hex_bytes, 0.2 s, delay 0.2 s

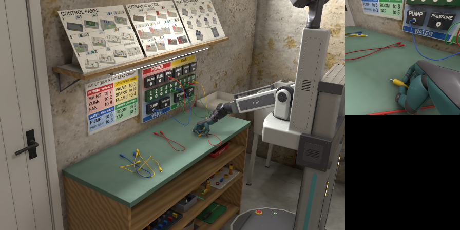R 199 1029 2226, -19 86 -47, -90 3 43, 0, tips 17 36 104, 19 59 104, 7 32 72, -8 29 68, -17 31 60. Base. Camera 1027, 1 37 93, 100 -2 0

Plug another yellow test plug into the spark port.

800800800800800800EB68008008008008008007F480D81E8018178347FC80B822800800800
